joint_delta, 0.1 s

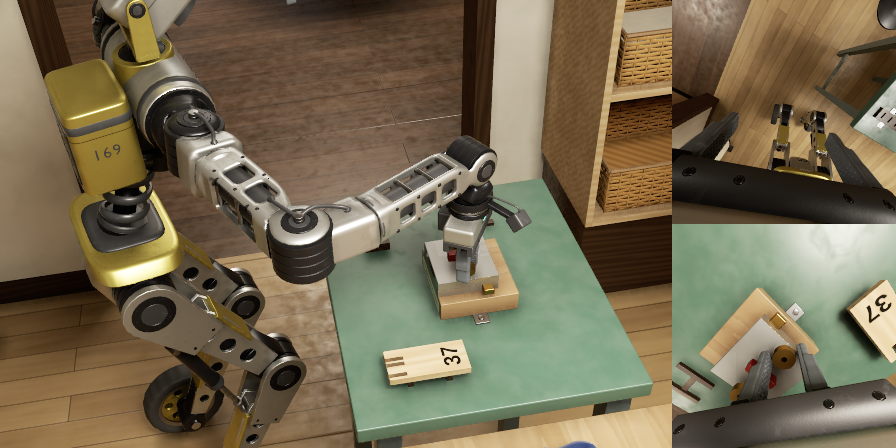R joints 84 84 -83 96 -91 90 -119, 386 -475 904, 0 0 -100, -75 -66 0, 33. L joints 145 43 -113 105 -49 97 -123, 360 183 1136, 0 0 -100, 0 -100 0, 110. Torso joints 361. Camera -181 -1343 1873, 29 71 -64, 90 -43 -7

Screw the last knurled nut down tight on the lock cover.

R489500512500499501220500
